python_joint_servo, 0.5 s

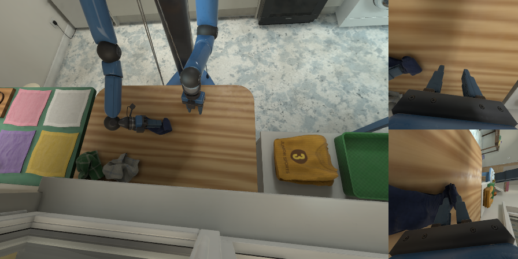R joints 1 26 44 54 -91 -25, 510 -42 182, -20 82 -54, -12 53 84, 17. L joints -8 1 111 0 -104 -2, 461 162 260, 13 -2 -99, 17 99 0, 44. Torso joints 717. Base. Camera 812 276 1028, -31 -14 -94, -8 99 -12
right.servo_j([0.018, 0.449, 0.764, 0.947, -1.584, -0.431])
right.gripper.move(0.017)
left.servo_j([-0.140, 0.022, 1.929, 0.002, -1.814, -0.030])
left.gripper.move(0.044)
torso.move(0.717)
base.move(0.000, 0.000, 0.000)

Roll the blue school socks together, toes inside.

right.servo_j([0.006, 0.287, 1.161, 0.779, -1.587, -0.171])
right.gripper.move(0.029)
left.servo_j([-0.140, 0.023, 1.928, 0.002, -1.813, -0.030])
